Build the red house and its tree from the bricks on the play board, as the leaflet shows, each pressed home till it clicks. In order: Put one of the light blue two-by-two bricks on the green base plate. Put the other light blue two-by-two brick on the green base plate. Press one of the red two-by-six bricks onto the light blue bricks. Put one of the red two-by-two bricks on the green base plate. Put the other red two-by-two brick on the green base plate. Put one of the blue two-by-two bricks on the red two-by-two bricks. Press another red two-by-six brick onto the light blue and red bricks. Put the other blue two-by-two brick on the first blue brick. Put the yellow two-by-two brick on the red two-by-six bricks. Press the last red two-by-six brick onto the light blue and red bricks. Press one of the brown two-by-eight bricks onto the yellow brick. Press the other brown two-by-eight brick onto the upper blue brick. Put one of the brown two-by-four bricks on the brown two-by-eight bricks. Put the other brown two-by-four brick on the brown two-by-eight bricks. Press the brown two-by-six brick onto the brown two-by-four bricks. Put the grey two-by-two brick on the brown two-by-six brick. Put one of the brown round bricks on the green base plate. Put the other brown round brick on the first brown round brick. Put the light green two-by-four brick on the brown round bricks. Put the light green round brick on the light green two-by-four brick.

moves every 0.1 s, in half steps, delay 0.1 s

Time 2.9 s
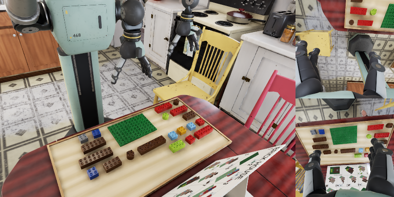C536 R490593414500600500584500554126t500425645i523574647m500574647r477574647e416507406 L548590478499600500417499445126t500576645i523401632m500426647r477401632e533500551

Li500496497r500496497
Li500499499r500499499
Ri500502499r500502499
Ri500510496r500510496
Ri500517491r500517491
Ri500515492r500515492
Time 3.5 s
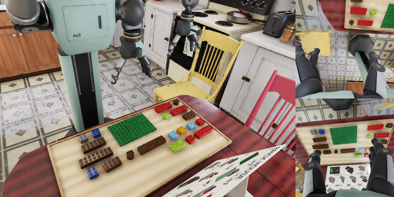C536 R490593414500600500584500554126t500425645i523579645m500574647r477579645e416507406 L548590479499600500417499445126t500576645i523397629m500426647r477397629e533500551

Ri500516490r500516490
Ri500515489r500515489
hold
hold
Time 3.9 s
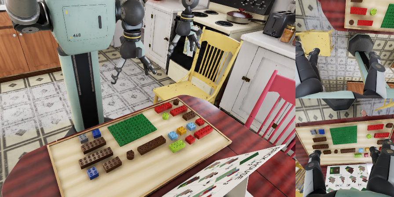C536 R490593414500600500584500554126t500424645i523600632m500574647r477600632e416507406 L548590479499600500417499445126t500576645i523397629m500426647r477397629e533500551

Ri500504497r500504497
hold
Ri500502498r500502498 L501498502498498501500
L504498505496492501500
L509498508496488501500
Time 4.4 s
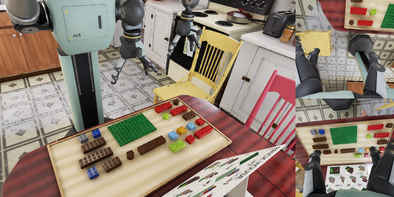C536 R490593414500600500584500554126t500424645i523602629m500574647r477603629e416507406 L548590479499600499417499444126t500576645i523397629m500426647r477397629e534501553

L514500510494484502500
L519502512491478505500e507520527
L522504516490474508500e507526533
L523506517488470508500e510534535
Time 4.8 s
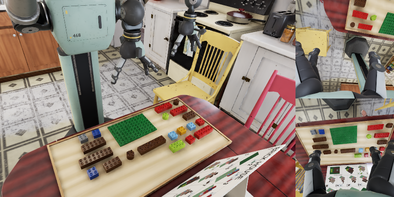C536 R490593414500600500584500554126t500424645i523602629m500574647r477602629e416507406 L553591481496600493426493433126t500576645i523397629m500426647r477397629e535506559

L525512517488466508500e512542540
L525518517487464513500e514548540
L524524515486462515500
L523530511487460517500
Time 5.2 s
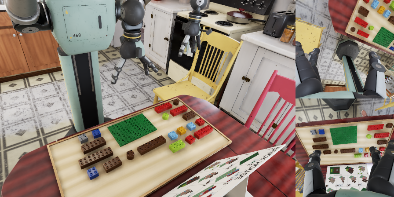C536 R490593414500600500584500554126t500424645i523602629m500574647r477602629e416507406 L558594484492598483444481419126t500576645i523397629m500426647r477397629e537513566

L518536509488460521500
L513544502489460523500e522578526
L508552491490462527500e525584519
L498558482491464529500e527590505
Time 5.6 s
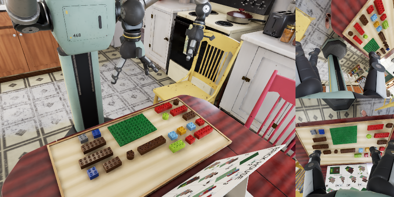C536 R490593414500600500584500554126t500424645i523602629m500574647r477602629e416507406 L563603485482593468479465409126t500576645i523397629m500426647r477397629e542533575

L490560472493466530500e528592495
L484562459496470531500e531592479
L474562448500474532500e535592467
L466562438504476530500
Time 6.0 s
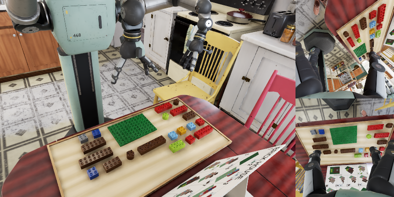C536 R490593414500600500584500554126t500424645i523602629m500574647r477602629e416507406 L562615479471586459508459409126t500576645i523397629m500426647r477397629e546548574

L458558428506480530500e531580443
L451552424510486528500e532568428
L444544418512490523500e532554415
L442540416515492518500e526544411
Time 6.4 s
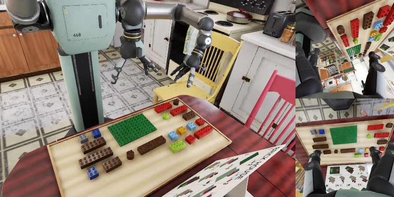C536 R490593414500600500584500554126t500424645i523602629m500574647r477602629e416507406 L552630461456579458531470410126t500576645i523397629m500426647r477397629e555568557

L440534419518494515500e522534404
L441528421520496510500e519518396
L447522427522496503500e515502395
L452516434524498496500e508488396
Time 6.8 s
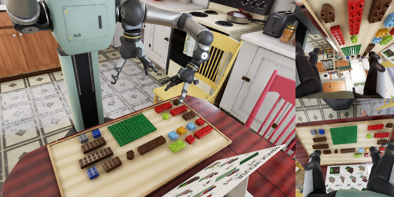C536 R490593414500600500584500554126t500424645i523602629m500574647r477602629e416507406 L541636445449579466537485408126t500576645i523397629m500426647r477397629e559572541

L458512440523498492500e505476397
L468506445523496488500e499466399
L479502452521496482500e493464405
L490498459520496478500e488456411
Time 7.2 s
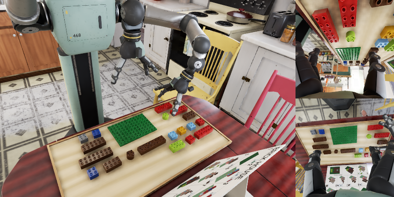C536 R490593414500600500584500554126t500424645i523602629m500574647r477602629e416507406 L532640430454587482539501408126t500576645i523397629m500426647r477397629e560565514

L498494465517494477500e487450420
L508488468515492476500e480448429
Re504502501 L514484472514492474500e477448434
L519484475512492473500e475448439
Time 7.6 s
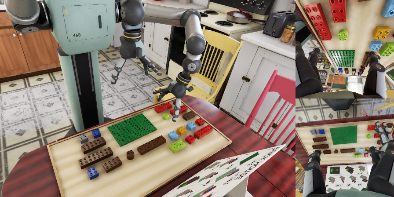C536 R490593414500600500584500554126t500424645i523602629m500574647r477602629e416506406 L533639423468594491544506410126t500576645i523397629m500426647r477397629e557557502

L523482480511492475500e474452448
L523474481507492477500e477458459
L523476486505492477500e477464464
L521478488504494482500e479468471
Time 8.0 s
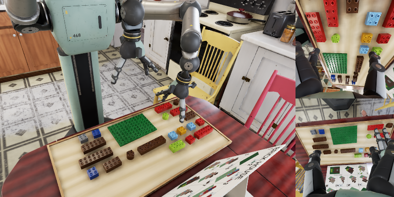C536 R490593414500600500584500554126t500424645i523602629m500574647r477602629e416507406 L539635418488599498551504414126t500576645i523397629m500426647r477397629e551544490

L518480492503496484500e481472475
L514484493502496489500e485478480
L509488495501496491500
hold
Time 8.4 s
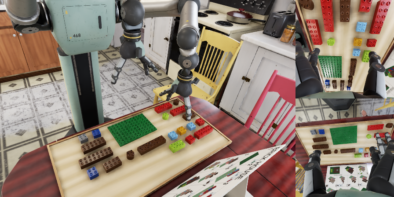C536 R490593414500600500584500554126t500424645i523602629m500574647r477602629e416507406 L543632416498600500554501416126t500576645i523397629m500426647r477397629e549540487

hold
hold
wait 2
L494496502
hold
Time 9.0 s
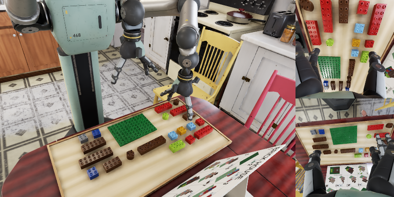C536 R490593414500600500584500554126t500424645i523602629m500574647r477602629e416507406 L544631416500600500555500416126t500576645i523397629m500426647r477397629e548539486

hold
hold
R484492491500498500500t500502500m500498500e487490500 L493488486t500498500m500503500e485486480
R467486478500492500500t500506500m500494500e469484496 L489482468t500494500m500506500e471476464
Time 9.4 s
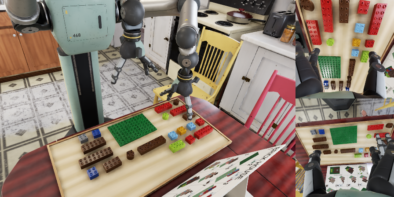C536 R489593413500600500584500555126t500425645i523602629m500573647r477602629e415506406 L544631415500600500555500416126t500575645i523397629m500427647r477397629e547538485

R445492462500476500500t500509500m500491500e452486483 L483490451t500491500m500509500e463490449
R429504453500458500500t500510500m500490500e440490474 L480508441t500490500m500510500
R425516448500444500500t500510500m500490500e436494473 L482526441t500490500m500510500
R430524450500438500500t500508500m500490500e442498478 L485540450t500492500m500510500
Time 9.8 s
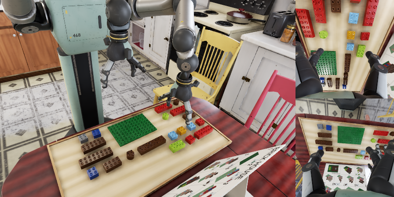C536 R478593405500600500569500572110t500435645i523602629m500563647r477602629e406503403 L541631404500600500555500416110t500565645i523397629m500437647r477397629e541537477

R434532455500436500500t500507499m500489499 L490550465t500493500m500511500
R438538460500436500500t500506499m500489499 L493554479t500494500m500511500
R443548463500434500500t500506500m500489500 L496546493t500494499m500511500
R447556463498434501500t500507500m500489500 L497530499t500493499m500511500
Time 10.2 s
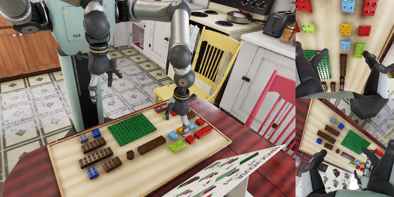C536 R462603393501600501520499598087t500443645i523602629m500548646r477602629e391504396 L539643397500600500555501416087t500556646i523397629m500452647r477397629e535546467

R454564469498436501500t500508500m500489500 L499512503t500492499m500511500
R459572474500436500500t500509500m500489500e485548463 Lt500492500m500512500
R469580479500434500500t500509499m500489500e490568453 L499498503t500491500m500512500
R476586485500438500500t500509499m500495500e498570456 Lt500491500m500505500
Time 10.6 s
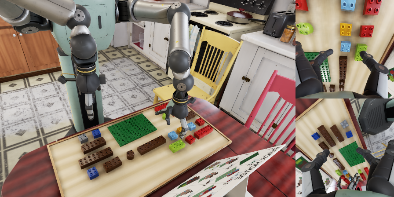C536 R455616387500600500478500598068t500451645i523602629m500537646r477602629e387510391 L539645397500600500555500416068t500549645i523397629m500463647r477397629e536547467

R485582493500456500500t500509500m500495500e505562466 Lt500491500m500505500
R490576497498476501500t500509500m500496500e509564470 Lt500491500
R496554501498490501500t500510500e510548480 Lt500490500
R499532503t500501500m500498500 Lt500497500
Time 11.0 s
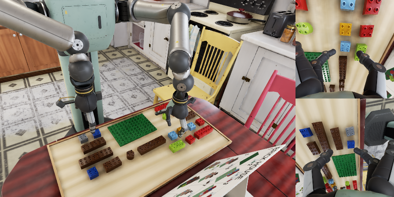C536 R452635385500600500451500587051t500462645i523602629m500530647r477602629e387526382 L539645397500600500555500416051t500538645i523397629m500470647r477397629e536547467

R499512503t500507499i500498502m500488497r500498502 Lt500494499i500502502m500512497r500502502
R499504503t500501500i500501500m500499500r500501500 Lt500499500i500500501m500501500r500500501
Rt500505500m500502500 Lt500495500
Lm500495501
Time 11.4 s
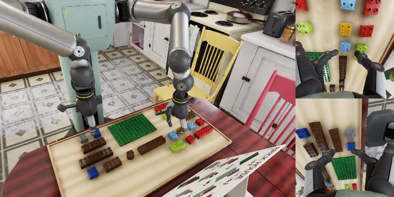C536 R452637385500600500451500587043t500465645i523602629m500526646r477602629e388527382 L539645397500600500555500416044t500534645i523398630m500473646r477398630e536547467

Rm500503501
Rt500502500 Li500499499r500499499
R499496503
hold
R499496503 L501498504i500498498r500498498
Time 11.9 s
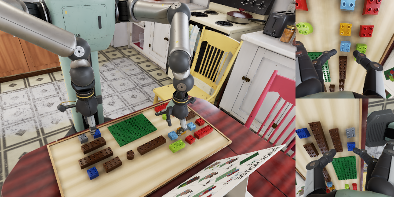C536 R452637385500600500451500587044t500468645i523602630m500530647r477602630e388527382 L539645397500600500555500416043t500531645i523399631m500471647r477399631e536547467

hold
L499498503
hold
hold
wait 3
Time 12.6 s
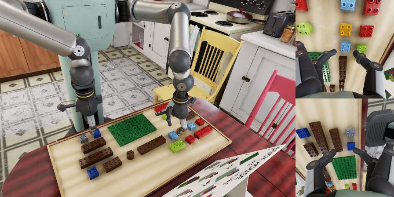C536 R452637386500600500451500587043t500468645i523602630m500530647r477602630e388527382 L539645397500600500555500416043t500531645i523399631m500471647r477399631e536547467

L499510503499502498500
L497520503499506498500
L497528503
L499528503
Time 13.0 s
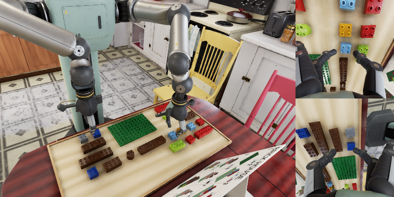C536 R452637386500600500451500587043t500468645i523602630m500530647r477602630e388527382 L539649397501600500553500415043t500531645i523399631m500471647r477399631e536549466

L499526503
L497520503
L499510503
hold
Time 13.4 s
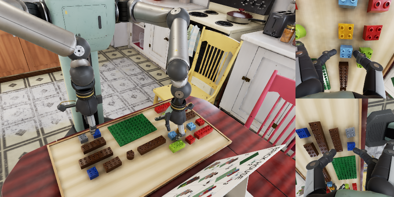C536 R452637386500600500451500587043t500468645i523602630m500530647r477602630e388527382 L539654397501600500553500415043t500531645i523399631m500471647r477399631e535551466

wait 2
Lt500496500i500498498m500504500r500498498
Lt500493500m500507500
Lt500490500m500510500
Lt500495500m500505500
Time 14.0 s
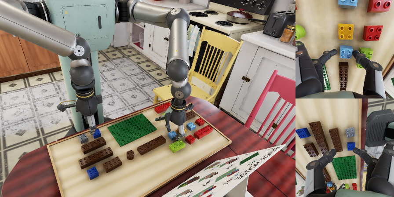C536 R452637386500600500451500587043t500468645i523602630m500530647r477602630e388527382 L539654398501600500553500415034t500527645i523400631m500475647r477400631e536552466

Lt500495500m500505500
Lt500495498i500498498m500508497r500498498
Lt500485495i500501501m500523491r500501501
Lt500477490i500504503m500534482r500504503
L497490503t500476489i500506505m500536481r500506505
L493476504t500475489i500507505m500536481r500507505
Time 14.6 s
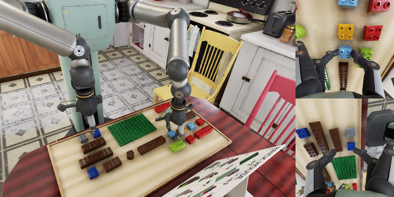C536 R452637386500600500451500587043t500468645i523602630m500530647r477602630e388527382 L539654398501600500553500415025t500523644i523403634m500480646r477403634e536551466

L479464513i500506505r500506505
L455456528500496500500i500506504r500506504
L430458543501494502500i500506504r500506504
L410468552500494500500e517476526
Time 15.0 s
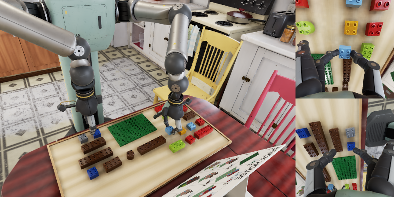C536 R452637386500600500451500587043t500468645i523602630m500530647r477602630e388527382 L532646401501600500554499416025t500522644i523410639m500480646r477410639e539546471

L405482556500494500500i500504502r500504502e510484516
L415492548501494502500
L430502541501494502500i500503501r500503501
L449510530i500504502r500504502
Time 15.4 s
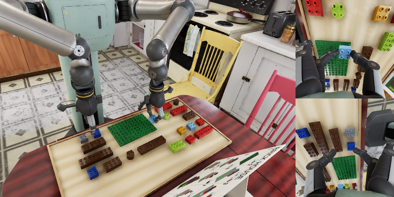C536 R452637386500600500451500587043t500468645i523602630m500530647r477602630e388527382 L514643411501600500557499418025t500522644i523415642m500480646r477415642e541543474

L467516522i500505502r500505502
L484518510
L497516503i500504502r500504502
L501512502
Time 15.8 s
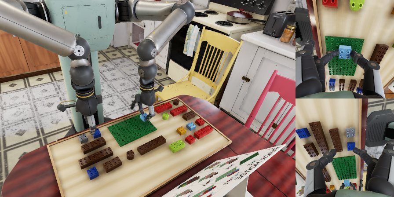C536 R452637386500600500451500587043t500468645i523602630m500530647r477602630e388527382 L507646416500600500559500419025t500522644i523420644m500480646r477420644e541546473

L501506502
hold
hold
hold
hold
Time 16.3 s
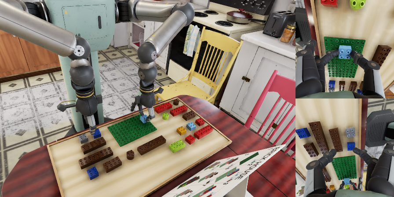C536 R452637386500600500451500587043t500468645i523602630m500530647r477602630e388527382 L507648416500600500559500419025t500522644i523422645m500480646r477422645e541547473

hold
L496502501500502500500
L494508502
L494514502
L496516501
L499514503
